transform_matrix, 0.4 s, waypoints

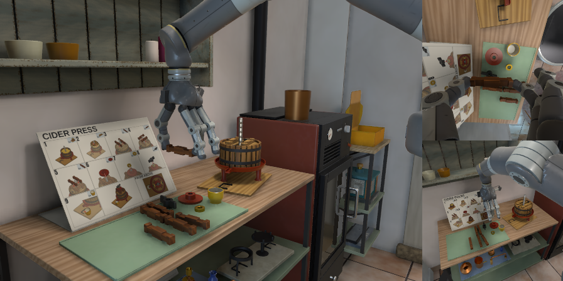R 673 285 175, -1 -1 -100, -99 -13 1, 86, tips 0 -58 176, 30 95 176, 0 52 178, -30 95 176. Camera -27 891 381, 68 -70 -20, -72 -70 0
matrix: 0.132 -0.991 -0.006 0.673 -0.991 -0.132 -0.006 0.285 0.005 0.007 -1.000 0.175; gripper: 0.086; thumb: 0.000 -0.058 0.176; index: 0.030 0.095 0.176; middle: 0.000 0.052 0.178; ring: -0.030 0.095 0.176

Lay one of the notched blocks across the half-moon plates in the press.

matrix: 0.190 -0.982 -0.006 0.698 -0.982 -0.190 -0.011 0.150 0.010 0.008 -1.000 0.231; gripper: 0.071; thumb: 0.000 -0.041 0.175; middle: 0.000 0.028 0.175
